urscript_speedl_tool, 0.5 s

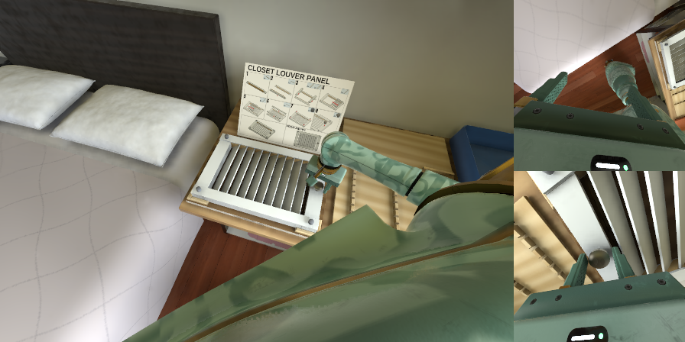R 215 659 380, 0 100 0, -85 0 53, 45. L -537 147 59, 0 100 0, 88 0 47, 110. Base. Head -28 56. Camera 1516, 0 83 56, 100 0 0

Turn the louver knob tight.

speedl(in_tool([-0.001, -0.001, 0.001, 0.01, 0.00, 0.31]), a=5) # right
rq_move(178) # right
speedl(in_tool([0.000, 0.000, 0.000, 0.00, 0.00, 0.00]), a=5) # left
rq_move(0) # left
set_base([0.000, 0.000, 0.000])
set_head([0.00, 0.00])
